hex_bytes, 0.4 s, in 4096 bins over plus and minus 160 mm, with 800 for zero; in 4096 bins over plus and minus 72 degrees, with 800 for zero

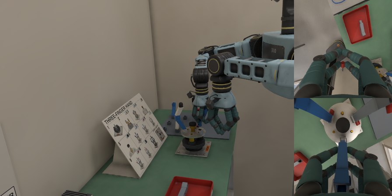R 221 495 1168, 1 100 1, 79 -2 62, 15, tips 19 -16 130, 19 15 130, -19 6 128, -19 -6 128. L 218 383 821, 0 100 0, -74 0 67, 0, tips 19 3 130, 19 -7 131, -19 -11 131, -19 11 131. Base. Camera 674, -3 29 96, 100 10 0

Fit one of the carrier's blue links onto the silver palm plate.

80480982C7FB7FD7F6FF78008008008008008008008008008008008007FB8017FE800800800FF6800800800800800800800800800800800800800800800
